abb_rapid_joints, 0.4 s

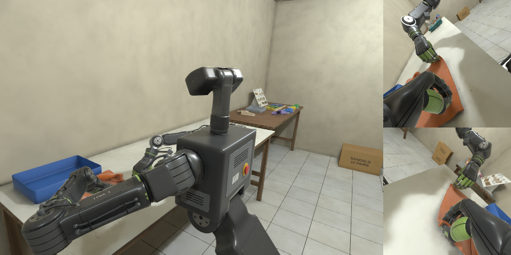R joints 71 40 -83 97 103 -56 -48, 437 -58 842, 0 6 -100, -9 99 6, 2, tips 16 41 123, 21 59 125, 4 58 125, -13 55 122, -28 57 109. L joints 59 60 -71 111 98 -54 -41, 404 161 842, 1 -6 -100, -16 99 -6, 0, tips 16 -44 121, 21 -55 124, 4 -56 124, -13 -54 122, -28 -55 109. Torso joints 376. Base. Camera -318 694 1438, 53 -81 -27, -83 -56 5
T_ROB_R: MoveAbsJ [70.8,39.9,-82.6,97.3,103.1,-56.2,-47.8], vmax, fine, tool0;
T_ROB_R: g_MoveTo 2.3;
T_ROB_R: Set_thumb [15.8,41.0,122.5];
T_ROB_R: Set_index [20.8,58.7,124.7];
T_ROB_R: Set_middle [4.0,57.8,124.5];
T_ROB_R: Set_ring [-12.6,54.9,121.8];
T_ROB_R: Set_little [-27.7,57.0,109.3];
T_ROB_L: MoveAbsJ [58.6,60.4,-70.8,111.4,97.8,-54.2,-40.8], vmax, fine, tool0;
T_ROB_L: g_MoveTo 0.0;
T_ROB_L: Set_thumb [15.8,-44.3,121.3];
T_ROB_L: Set_index [21.0,-55.1,123.9];
T_ROB_L: Set_middle [4.1,-55.7,123.9];
T_ROB_L: Set_ring [-12.5,-53.5,121.8];
T_ROB_L: Set_little [-27.7,-55.4,109.4];
Set_torso [376.4];
Set_base [0.0,0.0,0.0];

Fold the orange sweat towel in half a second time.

T_ROB_R: MoveAbsJ [71.6,40.4,-81.7,98.2,103.5,-56.4,-46.2], vmax, fine, tool0;
T_ROB_R: g_MoveTo 0.0;
T_ROB_R: Set_thumb [15.8,46.8,120.6];
T_ROB_R: Set_index [20.7,53.9,123.6];
T_ROB_R: Set_middle [4.0,55.4,124.3];
T_ROB_R: Set_ring [-12.6,55.1,121.8];
T_ROB_R: Set_little [-27.8,55.6,109.3];
T_ROB_L: MoveAbsJ [59.5,61.0,-69.8,112.4,98.4,-54.9,-39.6], vmax, fine, tool0;
T_ROB_L: g_MoveTo 0.3;
T_ROB_L: Set_thumb [14.8,-40.3,124.3];
T_ROB_L: Set_index [21.0,-55.1,124.9];
T_ROB_L: Set_middle [4.1,-52.3,125.2];
T_ROB_L: Set_ring [-12.6,-50.5,121.8];
T_ROB_L: Set_little [-27.7,-52.4,109.4];
